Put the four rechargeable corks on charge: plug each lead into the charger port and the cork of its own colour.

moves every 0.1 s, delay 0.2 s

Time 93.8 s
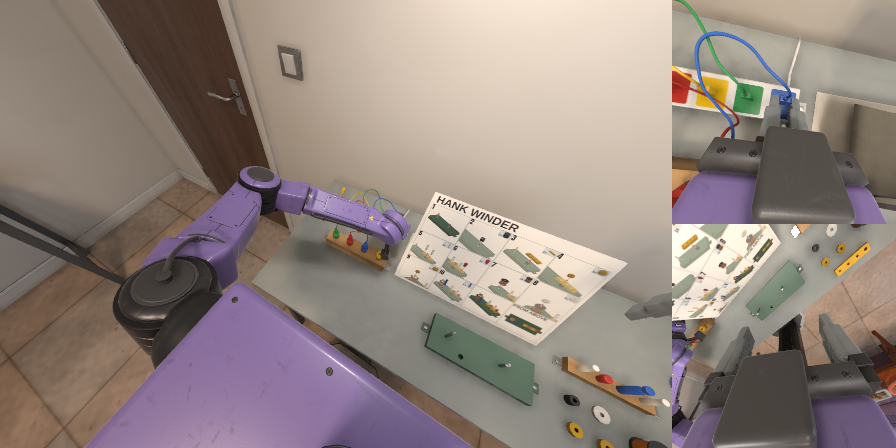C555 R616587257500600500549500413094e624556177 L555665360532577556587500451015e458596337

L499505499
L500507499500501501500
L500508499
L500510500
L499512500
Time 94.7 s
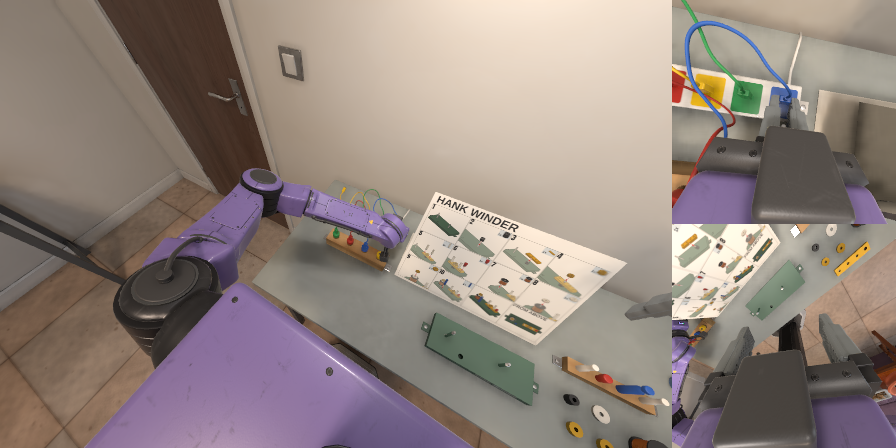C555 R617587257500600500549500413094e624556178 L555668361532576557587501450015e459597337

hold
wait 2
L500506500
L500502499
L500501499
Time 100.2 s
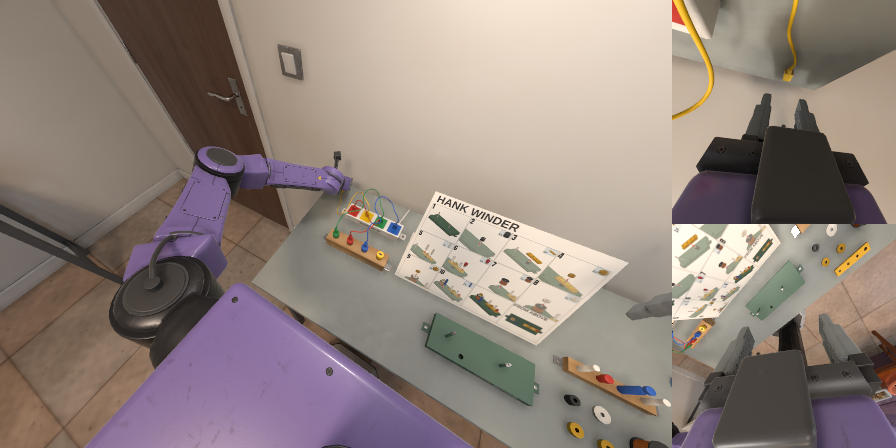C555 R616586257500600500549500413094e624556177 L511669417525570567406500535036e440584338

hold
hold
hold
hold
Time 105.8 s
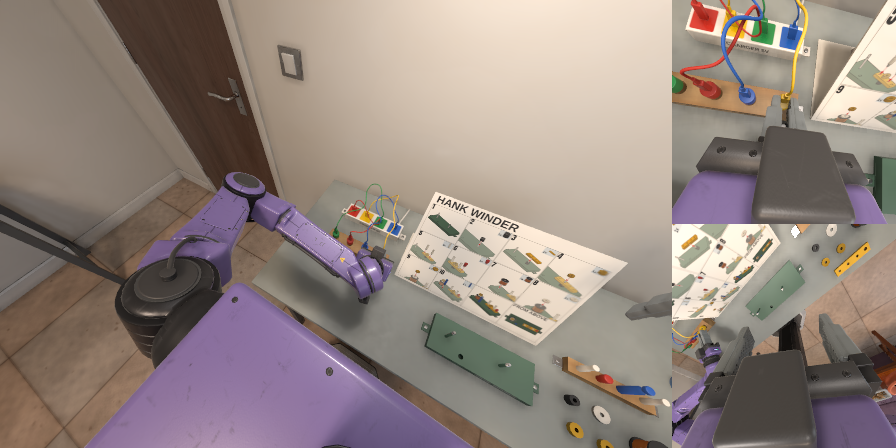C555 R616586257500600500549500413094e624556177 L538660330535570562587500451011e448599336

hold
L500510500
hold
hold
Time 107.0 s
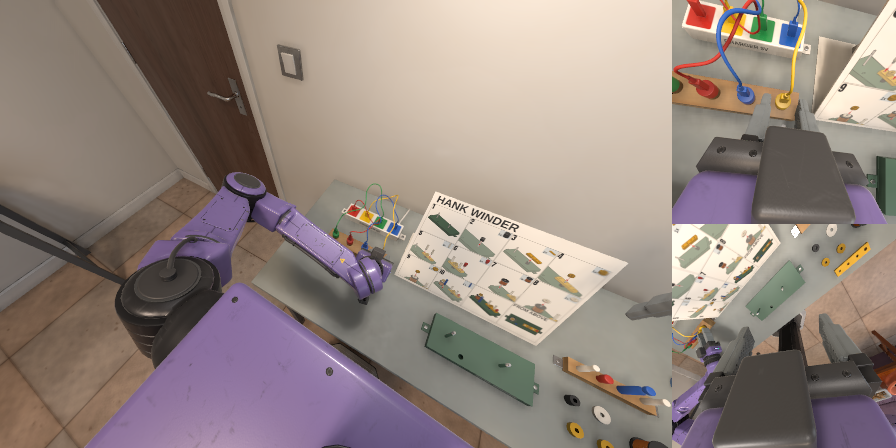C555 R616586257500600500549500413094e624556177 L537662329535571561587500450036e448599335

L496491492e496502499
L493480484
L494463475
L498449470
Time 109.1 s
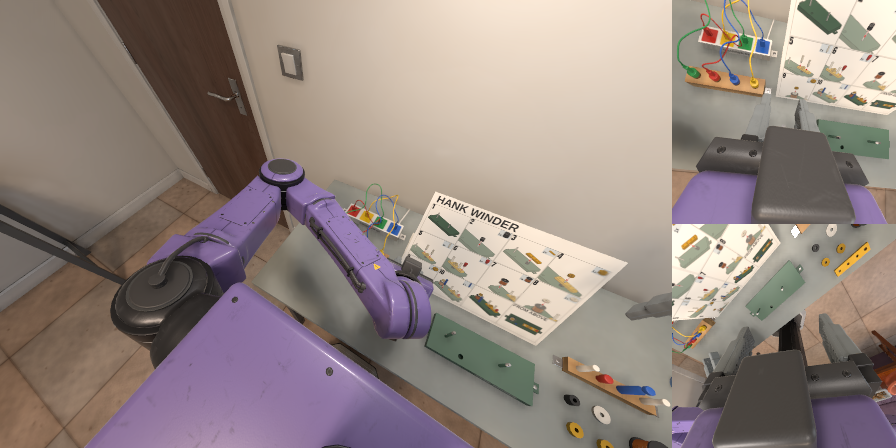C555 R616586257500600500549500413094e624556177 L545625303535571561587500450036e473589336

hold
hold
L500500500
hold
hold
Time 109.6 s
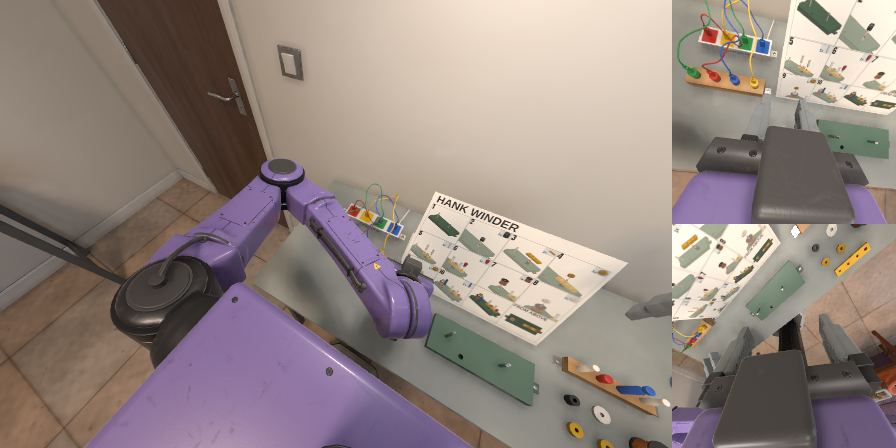C555 R616586257500600500549500413094e624556177 L545624303535571561587500450036e473589336

hold
hold
hold
hold
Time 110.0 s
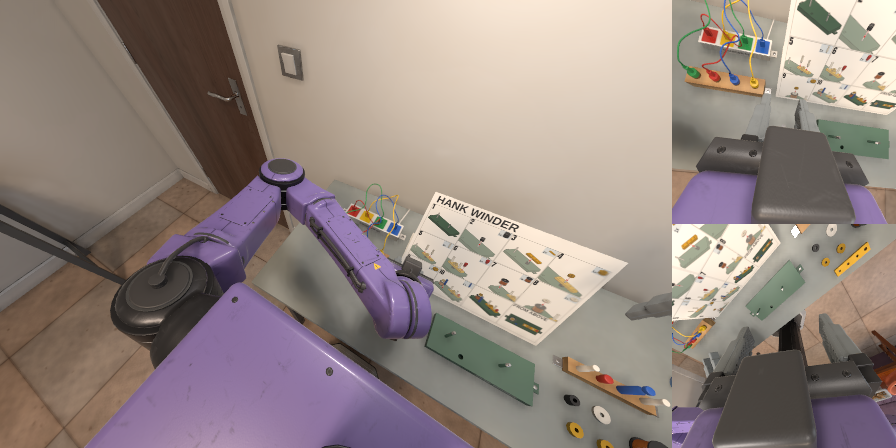C555 R616586257500600500549500413094e624556177 L545624303535571561587500450036e473589336

done
